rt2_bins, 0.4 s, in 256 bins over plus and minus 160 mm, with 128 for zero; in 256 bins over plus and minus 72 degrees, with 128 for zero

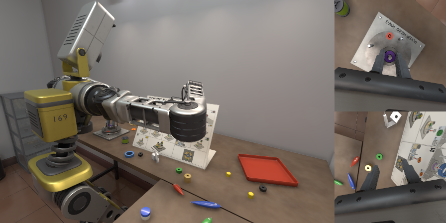R 297 -357 147, -10 14 -98, 83 56 0, 54. L 300 194 68, -31 -14 -94, -41 91 0, 25. Base. Camera -273 -723 453, 75 60 -28, 63 -78 1

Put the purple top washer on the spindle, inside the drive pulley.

0 128 128 128 128 128 128 129 128 128 128 128 128 128 162 128 128 128
